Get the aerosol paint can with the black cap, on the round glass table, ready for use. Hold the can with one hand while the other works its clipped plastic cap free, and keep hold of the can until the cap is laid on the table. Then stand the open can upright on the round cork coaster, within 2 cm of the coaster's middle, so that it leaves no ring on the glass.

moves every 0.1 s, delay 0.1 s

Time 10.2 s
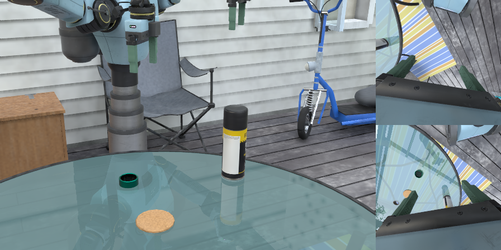C521 R474573545500600500535500594110e399519545 L544558625500600501536500593110e535515698

hold
R500502500 L500502500
R500507500e500506500 L500506500e500506500
R500513500e500513500 L500513500e500513500
R500518500e500519500 L500519500e500519500
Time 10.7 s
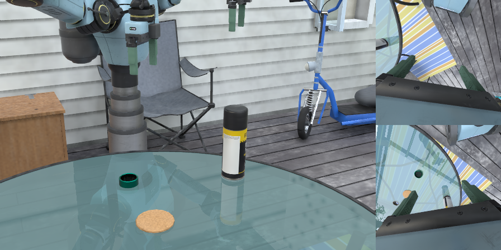C521 R474575545501600500535500594110e399520545 L544560625500600501536500593110e535516698

R500523500e500522500 L500523500e501522500
R500526500e500523499 L500526500e501523501
R500524500e500522499 L500524500e501522501
R500519500e500519500 L500519500e500520500
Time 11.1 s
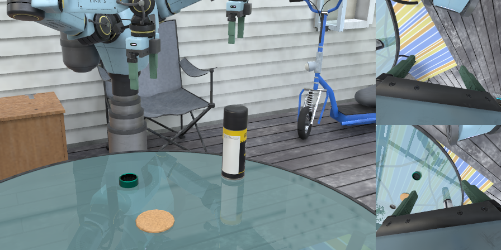C521 R474585545500600500535500594110e399529545 L544571625500600501536499593110e535526698

R500518500e500519500 L500518500e500519500
R500517500e500518500 L500518500e499518500
R500519500e500519500 L500519500e500519500
R500520500e500520500 L500520500e500520500
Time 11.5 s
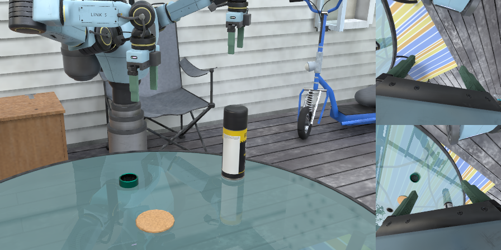C521 R474593545500600500535500594110e399538545 L544579625500600501536499593110e535534699

R500520500e500520500 L500520500e500520500
R500520500e500520500 L500520500e500520500
R500518500e500519500 L500518500e500519500
R500518500e500519500 L500518500e500519500
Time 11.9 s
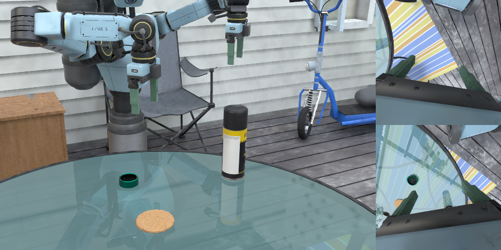C521 R474602545500600500535500594110e399547545 L544588625500600501536499593110e535543699

R500519500e500519500 L500519500e500519500
R500519500e500519500 L500519500e500519500
R500516500e500518501 L500516500e499518500
R500511500e500515502 L500511500e498515499
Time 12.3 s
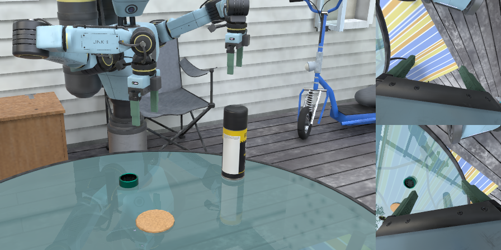C521 R474610545500600500535500594110e399555545 L544596625500600501536499593110e535551698

R500506500 L500505500
R500502500
R500500500
hold
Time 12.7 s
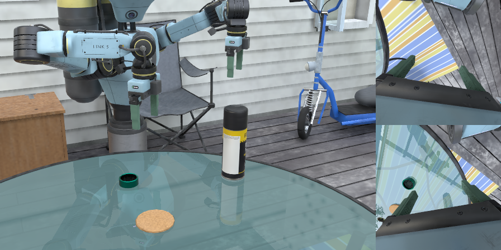C521 R474612545500600500535500594110e399559546 L544598625500600500536500593110e535555698

hold
R504502499499500497500
R509502497498499494500
R515503494497499490500
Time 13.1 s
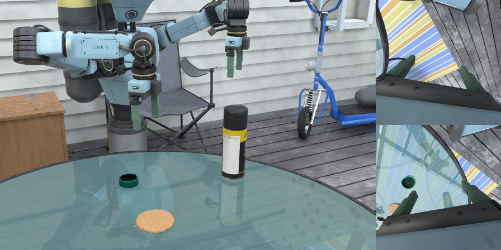C521 R475613545503600499534500594110e399559545 L545598625500600501536500593110e535555698

R520504493496499486500
R522505493495499484500
R523504492495499484500
R524504492495498483500
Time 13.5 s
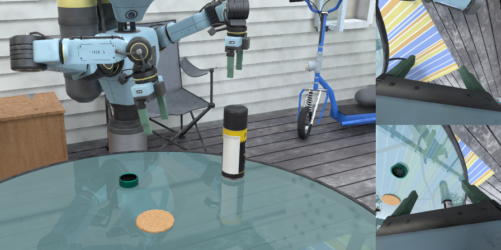C521 R483615542524597493533499594110e396564545 L544598625500600501536500593110e535555698

R524503492495498483500
R523502492495499483500
R523503492495499484500
R523503492494499484500
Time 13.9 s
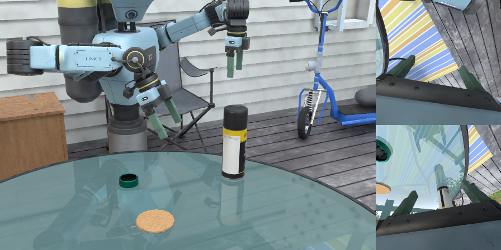C521 R494616538548587487530498595110e393567545 L545598625500600501536500593110e535555698

R523502492494499483500
R523502492495498483500
R522502492495498483500
R522502492495499483500
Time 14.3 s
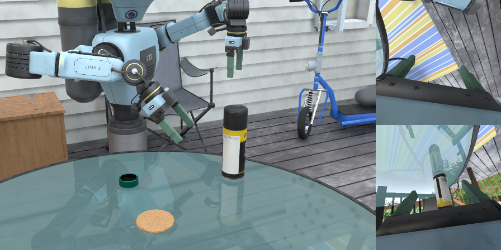C521 R504617534568571481528499596110e393569545 L544598625500600501536500593110e535555698

R522502493495499484500
R521502493495499485500
R518501494495499486500
R513500496496499489500
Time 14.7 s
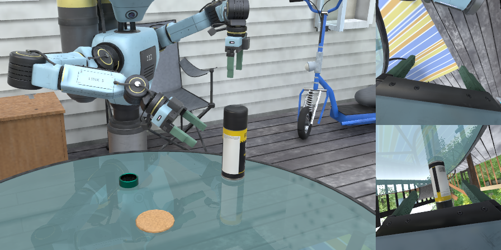C521 R513618531583551478526499597110e394575543 L545598625500600501536500593110e535555698

R509500497498499492500
R505500499
hold
hold
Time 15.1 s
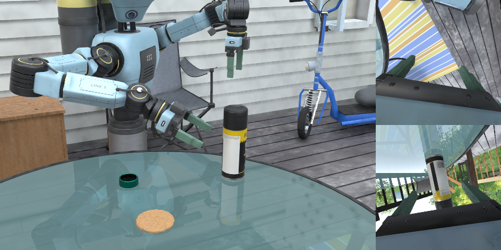C521 R517618530588543478525499597110e396579541 L545598625500600501536500593110e535555698

hold
R509503497
R520507494499500500500
R531512492
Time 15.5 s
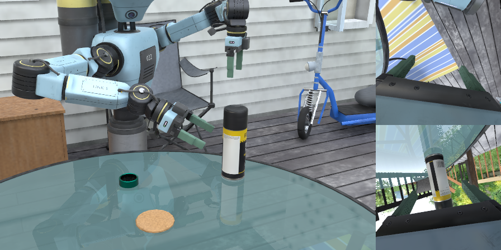C521 R520618530588542478525500597110e397581541 L544598626500600501536500593110e535555698

R538514490
R537514491
R531512492
R523509494
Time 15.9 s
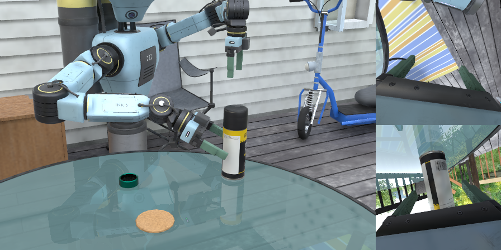C521 R535624526588542478524500597110e410596537 L545598625500600501536499593110e535555698

R516508496
R508504498
R503501499
hold
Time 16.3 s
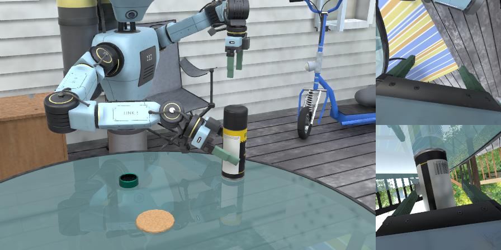C521 R541626524588542478525500597110e418603537 L545598625500600501536499593110e535555698

R500500500500500500460
R500500500500500500460
R500500500500500500460
R500500500500500500460
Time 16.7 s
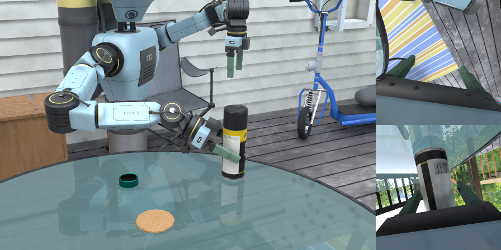C521 R541626524588542478525500597080e418603537 L545598625500600501536500593110e535555698

R500500500500500500460
R500500500500500500490
R500499500500500500490
R500490500500500500490
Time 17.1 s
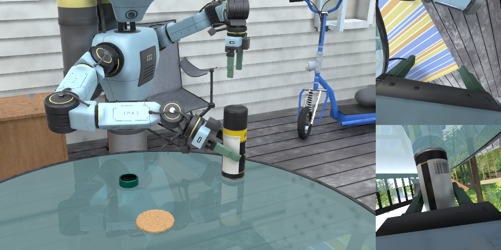C521 R541626524588542478525500597066e418603537 L545598625500600501536499593110e535555698

R500480500
R500475501
R500477500
R500485500
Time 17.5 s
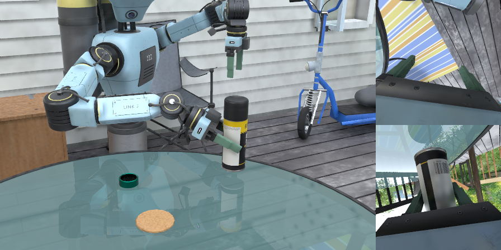C521 R541619524588542478525500597066e418601537 L545598625500600501536499593110e535555698

hold
hold
hold
R498499502 L498499496498502498490
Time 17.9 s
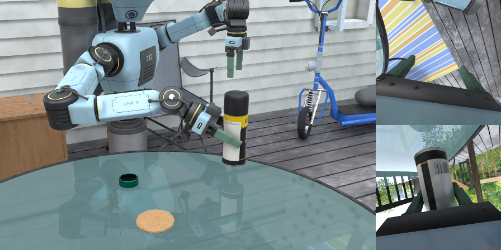C521 R541616524588542478525500597066e418601536 L545598625500600501536499593110e535555698

R496499504500501500500 L496497491495505497500
R495499506500502500500 L493495485493508495500
R494500507500502500500 L492495481491509493500
R492500509500502500500 L491494478489511492500
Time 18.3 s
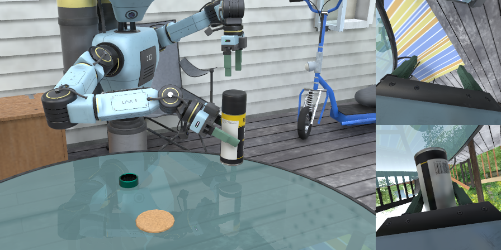C521 R539616526587542476526500596066e417600536 L542597620505600492544505590100e535555698

R491499510500503499500 L491493478489512492500
R490499512500503500500 L490493478489512492500
R488500514500503500500 L489493476489512492500
R487499514500504500500 L490493477489511492500
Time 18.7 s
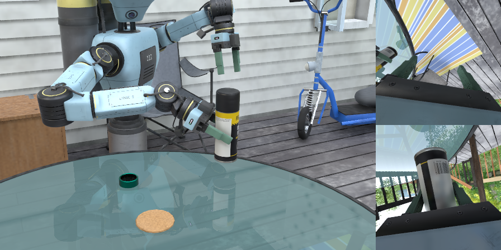C521 R535616531586542472530500595066e414599537 L538594611514596474560512579100e534554699

R487499515500504500500 L489493477488511492500
R488499516500504500500 L489493477488512492500
R487499515500504500500 L489492478489512492500
R487499515500504500500 L489492477489511492500
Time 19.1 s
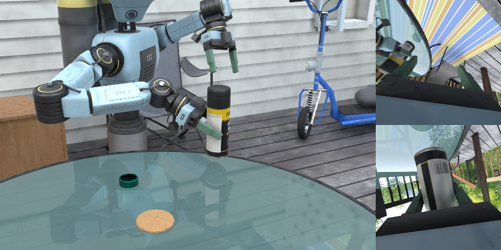C521 R529617538584542467536500593066e411596537 L533591600519587455575517564100e534554698

R487499515500504500500 L489492477489511492500
R488500515500504500500 L489492478489512492500
R489500513500504500500 L488492478489512492500
R490500512500503500500 L488492478488512492500
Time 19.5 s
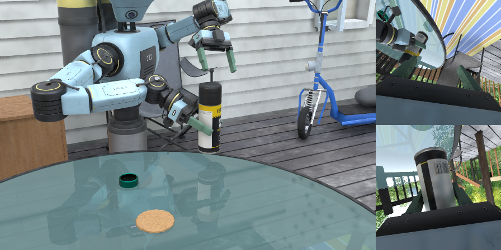C521 R524617544582542462542500591066e409595537 L528587591520576438587516547100e534555697

R491499510500503500500 L488492477488512492500
R492499509 L488492478489511492500
R494499508500502500500 L488492478489511492500
R496500505 L487491478489512492500
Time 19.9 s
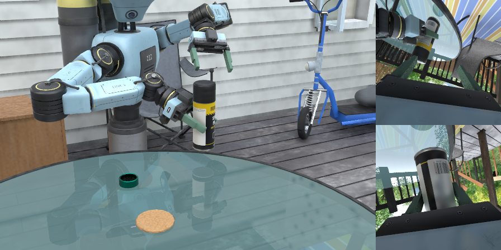C521 R520616548581542458546500589066e409595537 L523584581516562423595512529100e534558695

R498500504 L488491479489512492500
R498500502 L488492480489511493500
L489493482490510493500
L492494486492507495500
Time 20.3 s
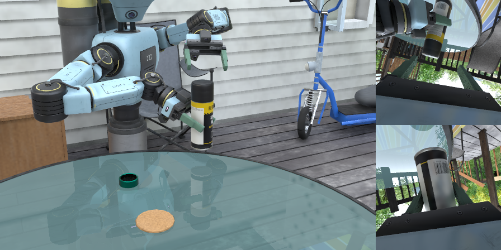C521 R519617550580542458547500588066e409596537 L517580571507547412599504510100e534562692

L495496491495505497500
L497498496497503498500
hold
L500500500
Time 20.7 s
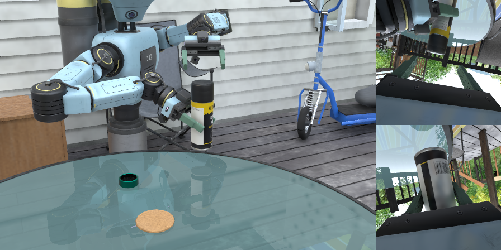C521 R519617550580542458547500588066e409595537 L515579568503540409600500503100e534564690

hold
L500501499
L499505492
L498511483
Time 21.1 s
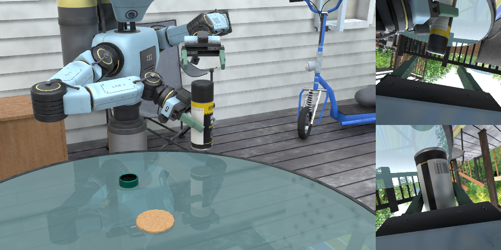C521 R519617550580542458547500588066e409595537 L515579567503540409600500503100e534564689

L497518474
L497521469
L498521468501500500500
L499519470
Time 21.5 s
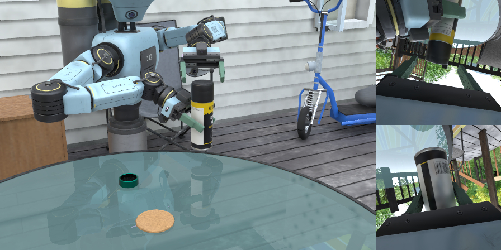C521 R519617550580542458547500588066e409595537 L514587555503541409600500503100e530569680

L500513477500499500500
L500508484
L500504492
hold
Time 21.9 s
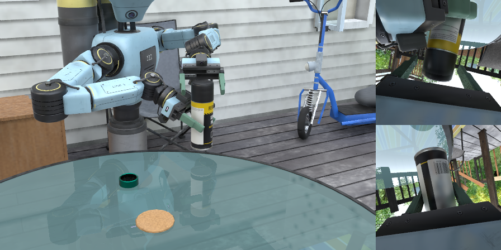C521 R519617550580542458547500588066e409595537 L514592546503541409600500504100e522573671

L501500500
L500499500500500500460
L500499500500500500460
L500500500500500500460
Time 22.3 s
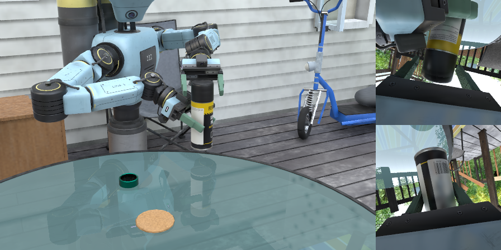C521 R519617549580542458547500588066e409595537 L514592546503541409600500504085e522574670

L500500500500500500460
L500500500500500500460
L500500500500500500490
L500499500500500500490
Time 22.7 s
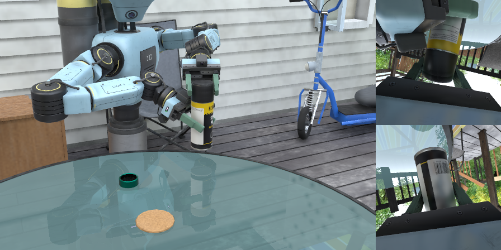C521 R519617550580542458547500588066e409595537 L514592546503541409600500504064e522574670

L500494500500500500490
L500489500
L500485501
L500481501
